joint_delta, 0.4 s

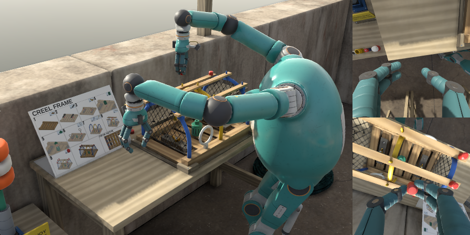R joints 119 40 -74 74 111 -102 -24, 481 -38 363, 0 0 -100, 6 100 0, 13, tips 0 -16 145, 12 14 147, -12 15 146. L joints 88 81 -67 75 -83 97 -114, 508 457 244, 1 1 -100, -63 -78 -1, 42, tips 0 30 146, 12 -29 147, -12 -29 147. Torso joints 477. Base. Camera 9 1578 955, 27 -86 -44, -96 -30 0

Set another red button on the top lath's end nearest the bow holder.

R500499500498500499498487t500510496i500491497m500492497 L500499500499499500500500t500500500i500500500m500500500 B509538365
